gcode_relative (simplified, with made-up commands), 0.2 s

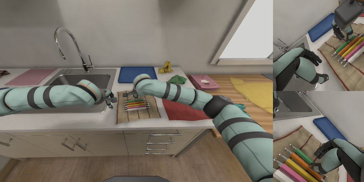R 534 7 953, -1 7 -100, 99 13 0, 22, tips 13 22 104, 18 56 105, 3 57 105. L 460 129 987, 2 -17 -98, -100 -9 0, 35, tips 12 -16 105, 18 -63 106, 4 -63 105. Base. Head 0 35. Camera 154 1 1363, 73 0 -68, 0 -100 0

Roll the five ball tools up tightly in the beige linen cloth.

T1 G91 G1 X-9.1 Y-14.6 Z8.6 A1.2 B0.0 C0.0 S27.0
T1 M100 (thumb) -0.1 -1.7 0.0
T1 M100 (index) 0.0 1.0 0.0
T1 M100 (middle) 0.0 1.0 0.0
T2 G91 G1 X0.1 Y0.4 Z-0.1 A0.0 B0.0 C0.0 S34.7
